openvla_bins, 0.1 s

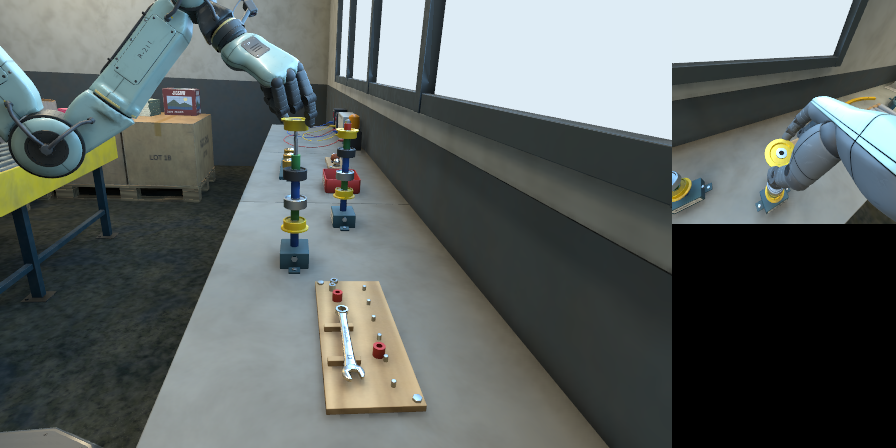R -77 -205 789, 27 71 65, 76 26 -60, 33, tips 20 20 149, 20 90 150, 8 54 76, -13 52 67. Camera 394, 5 -94 -35

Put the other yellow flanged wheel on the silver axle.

128 130 129 128 128 128 38 128 128 128 128 128 128 128 128 128 128 128 128
